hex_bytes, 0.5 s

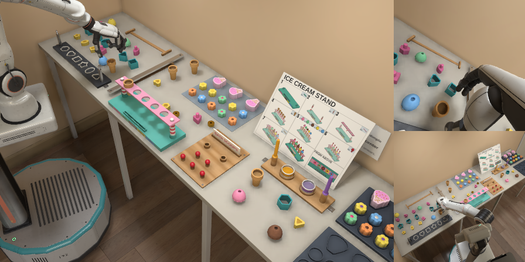R -446 1064 1657, 0 100 -1, 85 0 52, 82, tips 21 14 177, 34 118 178, 9 118 178, -14 57 94, -30 55 85. Base. Camera 1204, 0 70 71, 100 0 0

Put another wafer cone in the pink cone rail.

87B809848800800800657800800800800800800800800800800800800800800800800800800
